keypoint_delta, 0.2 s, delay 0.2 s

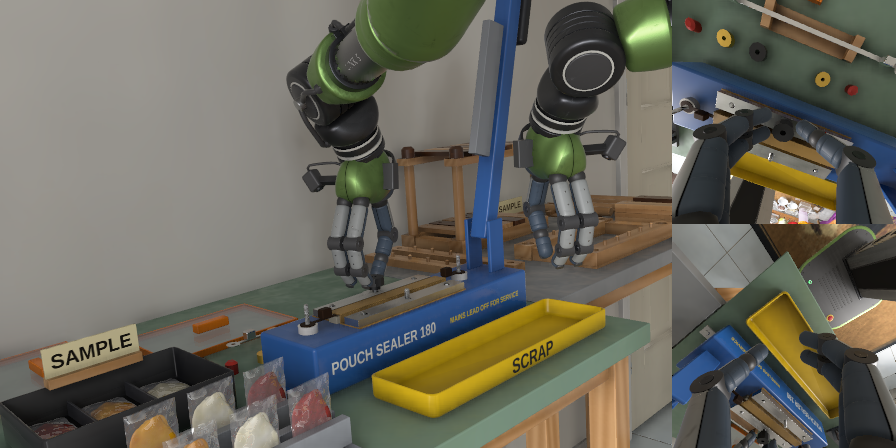R 244 189 807, 0 100 0, 20 0 -98, 35, tips 0 -27 146, 12 25 146, -12 25 146. L 22 204 830, -6 99 -9, 55 11 83, 27, tips 0 22 144, 12 -22 146, -12 -22 146. Base. Camera 292, -1 17 99, 100 9 0

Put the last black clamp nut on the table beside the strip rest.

R500500500501500496499500504t500500500i500500500 L505501495506501507498500495t500505501i500497501m500497501 B500500500
